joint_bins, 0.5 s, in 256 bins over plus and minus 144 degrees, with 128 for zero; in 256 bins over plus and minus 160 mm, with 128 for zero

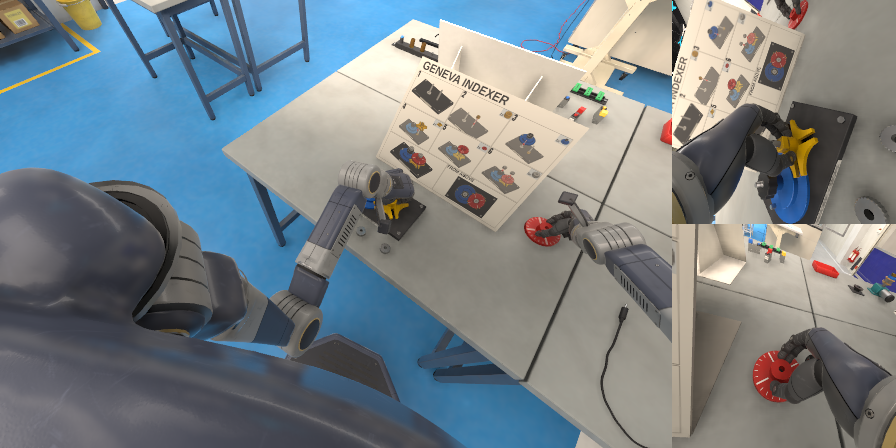R joints 49 67 -104 59 42 -30 76, 659 -337 25, 21 25 -94, 86 -51 5, 36, tips 15 21 124, 23 72 125, 6 72 125, -10 40 66, -21 39 59. L joints -42 20 38 89 6 -64 -54, 547 73 50, 28 17 -94, -65 75 -6, 22, tips 16 -30 124, 24 -66 125, 7 -67 125, -10 -43 56, -22 -42 51. Torso joints 596. Camera 93 27 661, 45 22 -87, 43 -90 0

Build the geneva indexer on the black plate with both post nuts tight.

129 129 128 130 128 127 128 42 129 139 126 127 122 127 128 122 127 128 128 127 128 129 127 128 130 127 131 127 124 129 93 128 134 128 128 122 128 128 124 128 128 130 131 128 128 130 128
